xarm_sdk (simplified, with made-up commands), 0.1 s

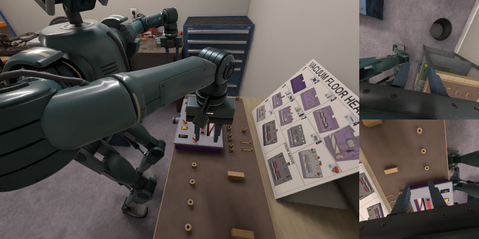R 452 -212 164, 0 1 -100, -100 1 0, 40. L 260 346 165, 0 1 -100, 100 0 0, 40. Base. Camera 430 -528 507, -13 74 -66, 99 14 -4
right.set_servo_cartesian([451.6, -212.1, 164.1, 179.9, 0.4, -90.8])
right.set_gripper_position(311)
left.set_servo_cartesian([260.0, 346.3, 164.9, -179.9, -0.4, 89.7])
left.set_gripper_position(308)
base.move(0.0, 0.0, 0.0)

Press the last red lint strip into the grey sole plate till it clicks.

right.set_servo_cartesian([452.2, -218.1, 168.2, 179.8, 0.1, -90.8])
left.set_servo_cartesian([260.0, 346.3, 164.8, -179.9, -0.4, 89.7])
base.move(-0.1, 0.1, 0.0)
